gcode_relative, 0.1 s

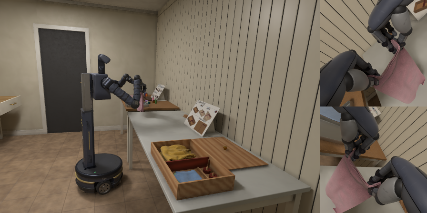R 494 -70 303, 16 14 -98, 75 62 21, 0, tips 13 39 123, 21 49 125, 4 49 126, -12 47 122, -28 49 109. L 480 22 302, 19 -8 -98, -90 37 -21, 0, tips 12 -43 125, 21 -53 127, 3 -53 128, -13 -47 121, -28 -49 109. Base. Camera -378 -2128 605, 47 86 -21, 88 -47 4

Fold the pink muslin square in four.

G4 P0
